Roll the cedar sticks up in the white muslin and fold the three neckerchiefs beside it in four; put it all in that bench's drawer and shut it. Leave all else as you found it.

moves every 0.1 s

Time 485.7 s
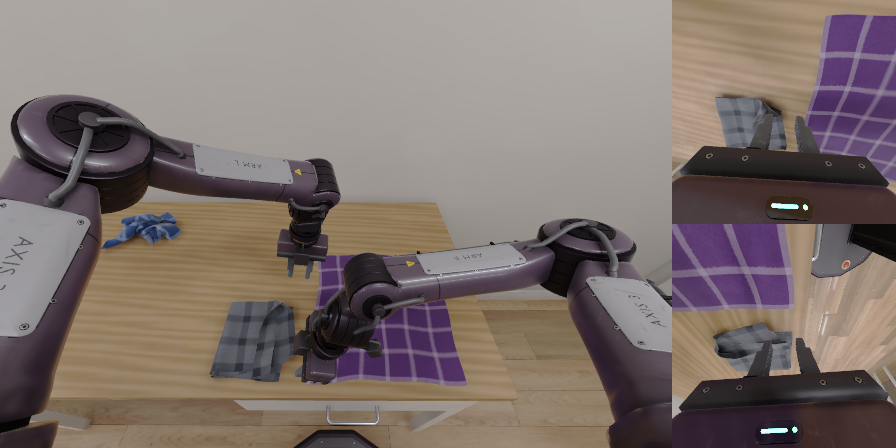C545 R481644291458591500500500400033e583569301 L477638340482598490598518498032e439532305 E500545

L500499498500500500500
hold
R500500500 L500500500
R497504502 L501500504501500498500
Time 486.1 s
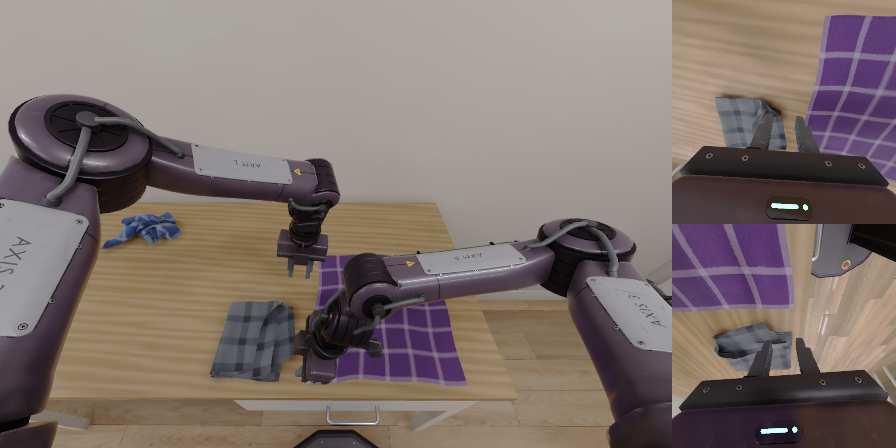C545 R481644291458591500500500400033e583569301 L477638340482598490598517498032e439532305 E500545

R493510505500500498500 L503499508502500496500
R487517510500500496500 L506497515504499493500
R482522514500500496500 L508497521506499491500
R482524514500500496500 L507497522506500491500
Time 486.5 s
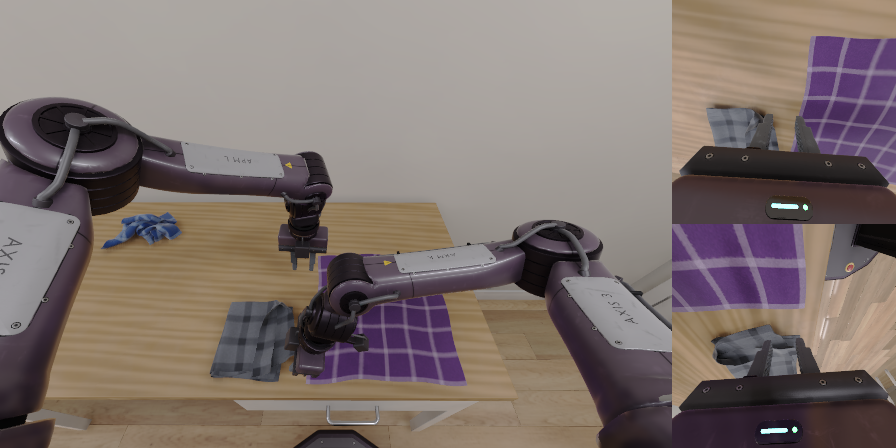C545 R476652296462592500500500400033e575572303 L480637347492600495600508499032e435533305 E500545

R485522511500500496500 L507498518505500492500
R491517507 L505498510
R496512502501500499500e492502501 L503498503501500498500
R499509500
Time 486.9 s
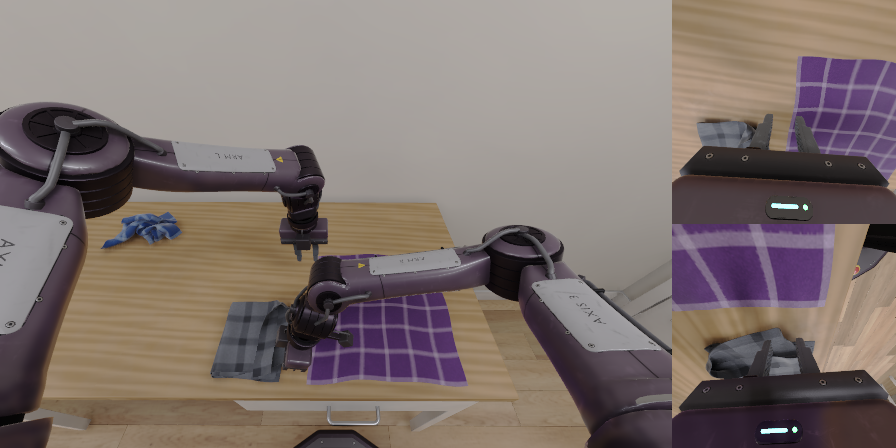C545 R472660299466594500500500400033e567575303 L482637352500600500600500500032e433534305 E500545

R500508500
R499506496
R499504492
R499502489
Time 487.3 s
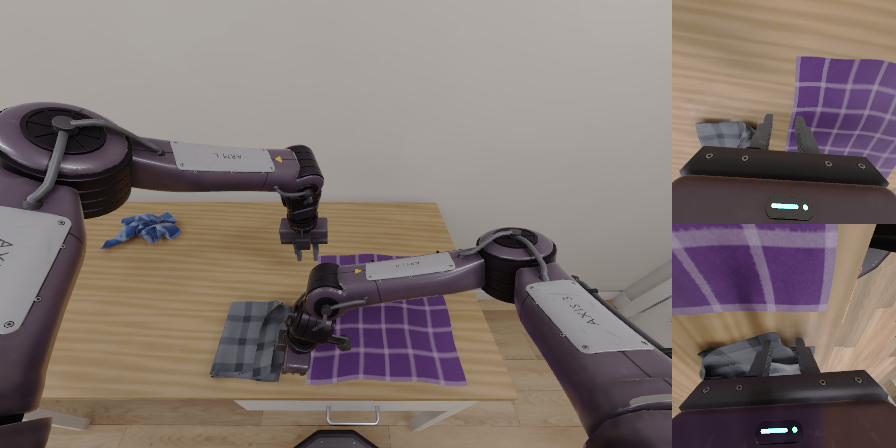C545 R471663298466594500500500400033e566576303 L482636353500600500600500499032e433534305 E500545

R500500486
R500500485
R499499486500500500503
R498496489
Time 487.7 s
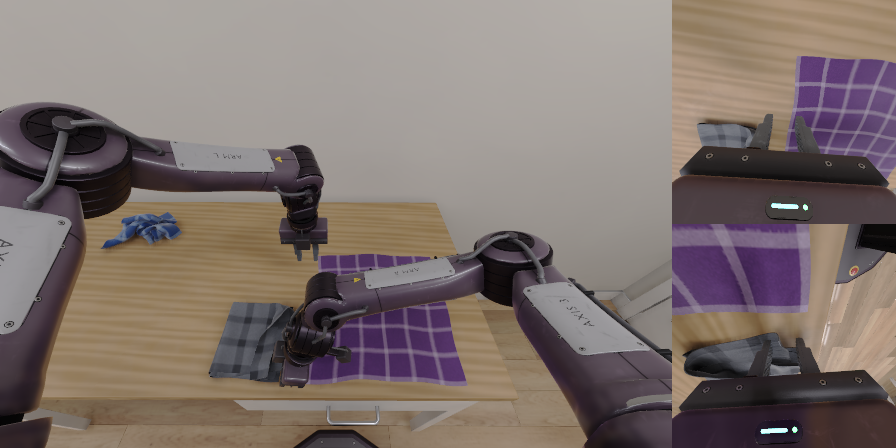C545 R471663294466594500500500400033e565578303 L482636353500600500600500499032e433534305 E500545

R497491493500500500510
R494484499
R491480504500500500510
R484485509
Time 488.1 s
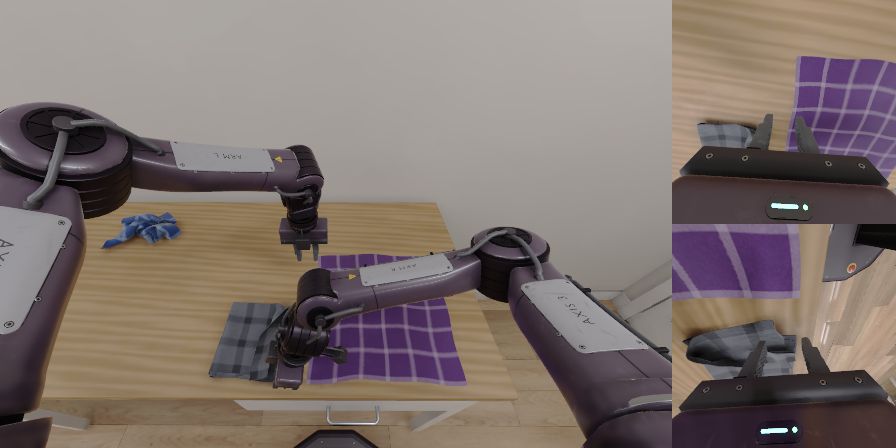C545 R468657292466594500500500400051e563575304 L482636353500600500600500500032e433534305 E500545

R477492513500500500509e478493503
R474497515e475495502
R473500515500500500506e474498500
R475502514
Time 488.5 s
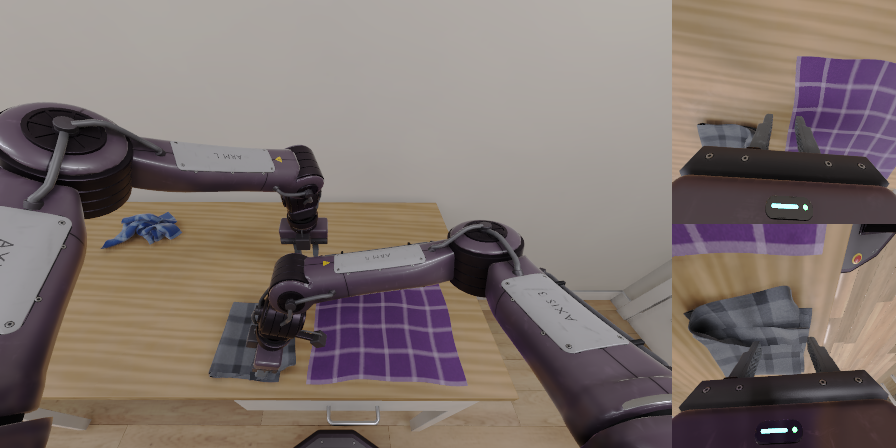C545 R459655298466594500500500400066e552573304 L482637353500600500600500500032e433534305 E500545

R480504512
R489507507
R497510503
R501510501
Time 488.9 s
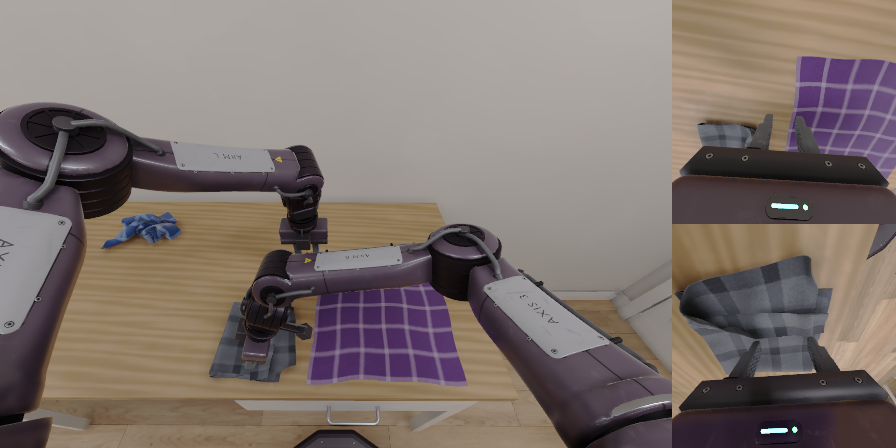C545 R451659303466594500500500400066e547575304 L482637352500600500600500499032e433534305 E500545

R503509500
R508506500
R513502499
R515500499
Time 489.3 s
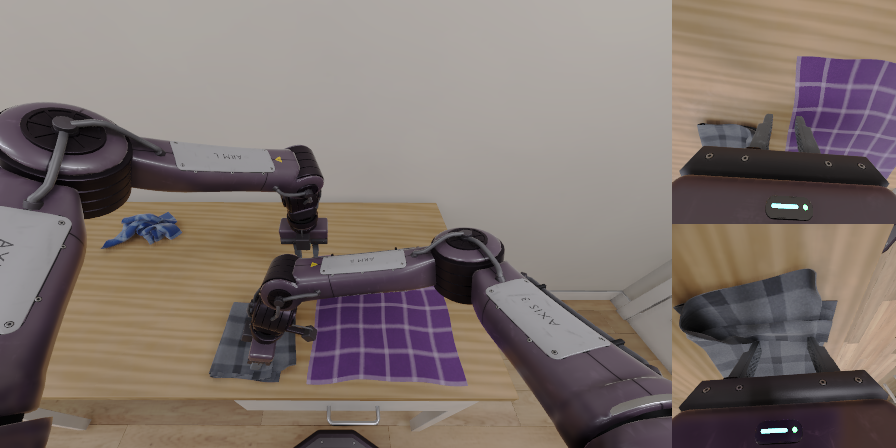C545 R454662303466594500500500400066e550576303 L482637352500600500600500499032e433534305 E500545

R515500499
R515500499
R515500499
R515500500
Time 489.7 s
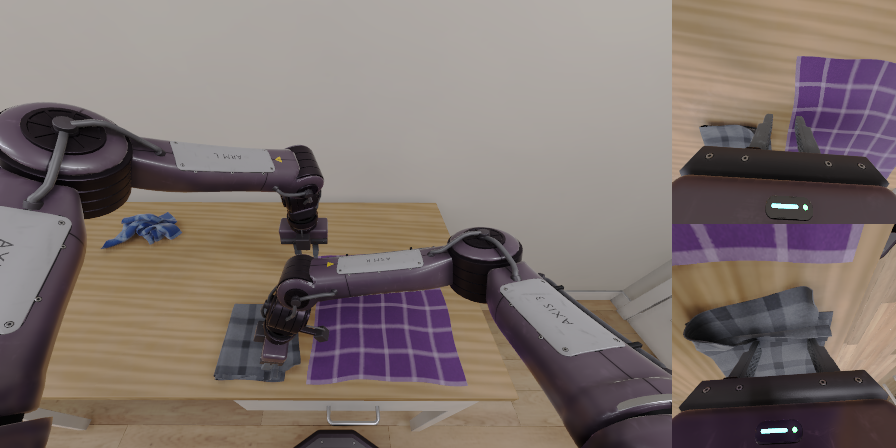C545 R460662303466594500500500400066e556576304 L482637353500600500600500499032e433534305 E500545

R515500499e513497501
R515500499e512496501
R514499500
R514495499
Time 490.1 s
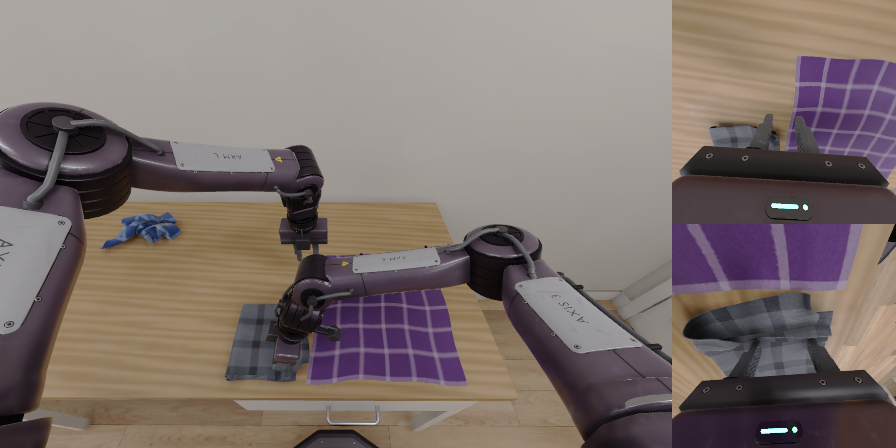C545 R467662303466594500500500400066e562575304 L482636353500600500600500499032e433534305 E500545

R513491499
R512487499
R513485499500499500497
R521482501502495499500
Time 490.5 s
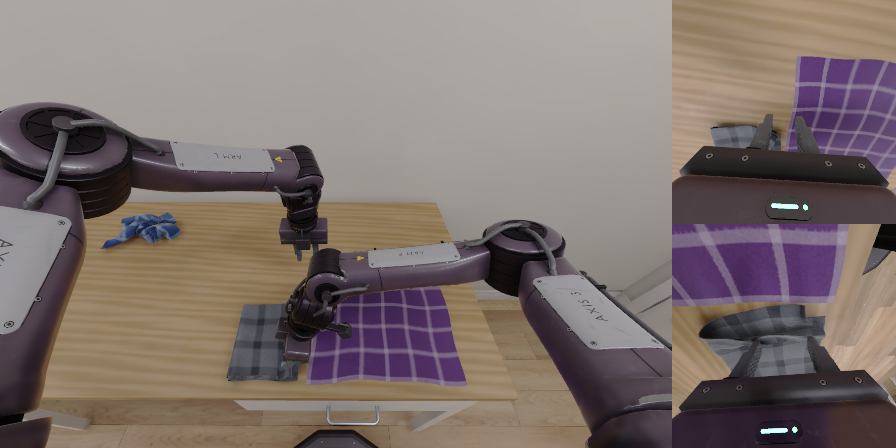C545 R472657303466594500500500400066e568572304 L482636353500600500600500499032e433534305 E500545

R529479504503491498495
R535478505503488497500
R537479505504487496500e527476497
R537479505504487496495e525476495
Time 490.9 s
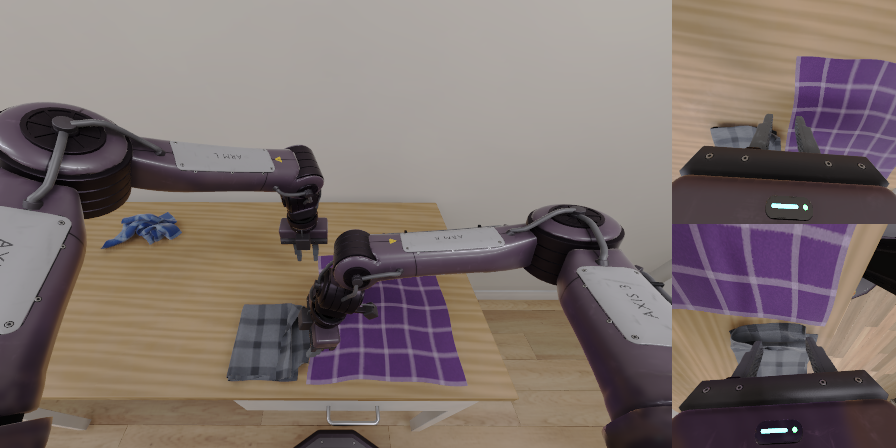C545 R487647305470595500517505402061e579563303 L482637352500600500600500499032e433534305 E500545

R534480504504487496500e522479494
R526485503503490497495
R516491502502494498500
R507495501501497499500
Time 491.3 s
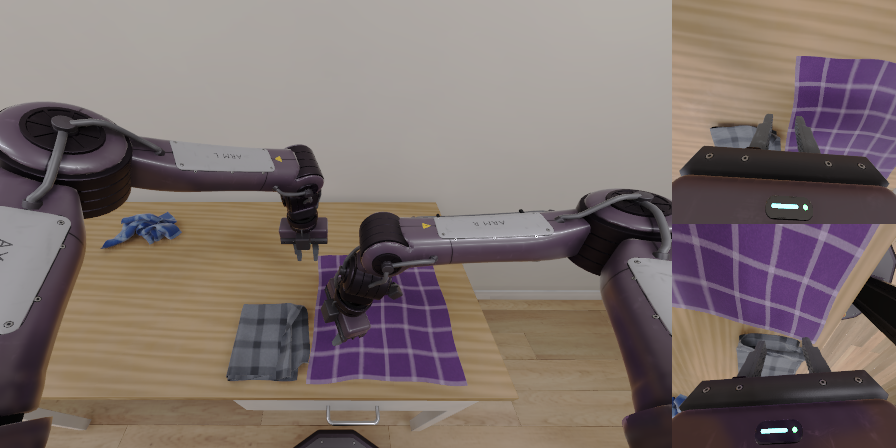C545 R498640307474596500532509406051e588556300 L482636353500600500600500499032e433534305 E500545

hold
hold
hold
hold
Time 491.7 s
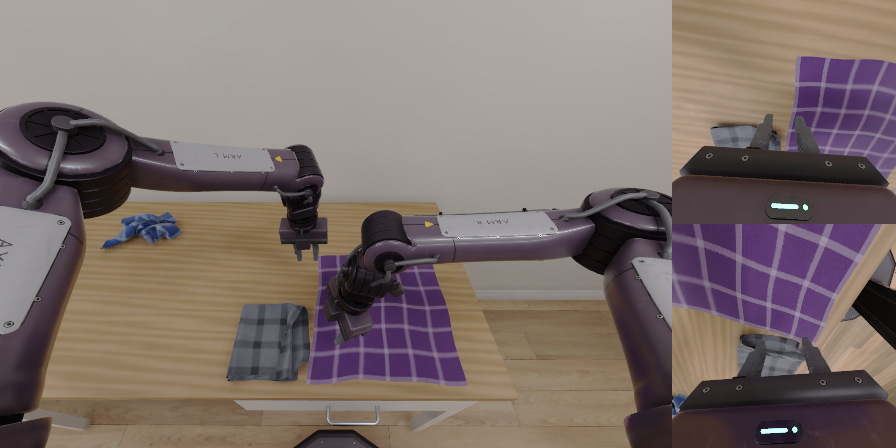C545 R499640307474597500533509406051e588556300 L482636353500600500600500500032e433534305 E500545

R495501498500501499500 L497500498500497500500
R490503497499503498503 L492500497500494500505
R482506497499506496500 L485500496501491500500
R475509497499508495507 L480500495501487500509
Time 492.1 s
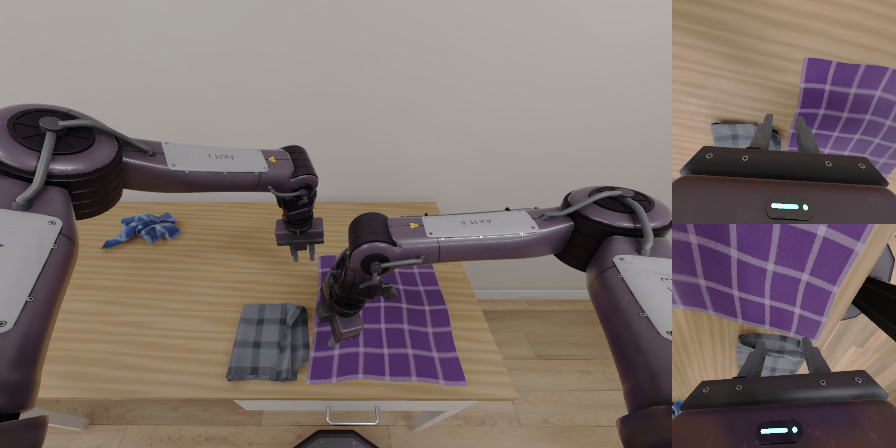C545 R494642307477597500529507404051e581557303 L478637352500600500600500508032e429534305 E500545

R471510496499508495500 L477500494500485500500e485501497
R470510495499509494504 L477501493499485500503e484500496
R471509495499509494500 L478500494500484500500
R472509496499509494503 L478500494500484500504
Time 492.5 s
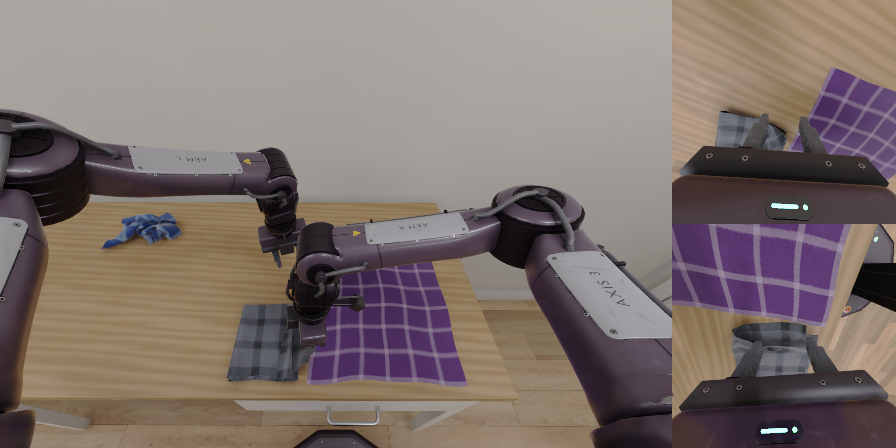C545 R483646306485599501517503402062e563560307 L470637350500600500596500528044e421534302 E500545

R472510496499509494500e452496500 L478501494500484500500
R472510495499508495503e454491498 L478501494500485500503
R474508496500507496500e461500495 L479500494500485500500
R479507496500506496500e466507493 L481500494500486501503
